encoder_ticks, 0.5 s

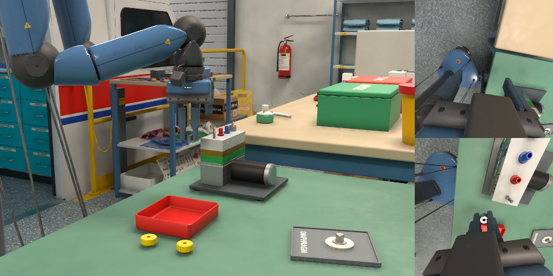R joints -15 1 107 0 -108 -68, 422 -124 142, 0 0 -100, 99 -12 0, 17. L joints -2 2 107 0 -109 60, 444 200 152, 0 0 -100, 85 -53 0, 94. Torso joints 801. Base. Camera 386 -1166 347, 7 98 -20, 100 -7 0
1878,2055,3270,2050,820,1275,17,2021,2075,3266,2048,804,2734,94,801,0,0,2048

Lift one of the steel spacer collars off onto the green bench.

1907,1918,3229,2046,996,1276,8,2021,2075,3266,2047,804,2734,94,801,0,0,2048
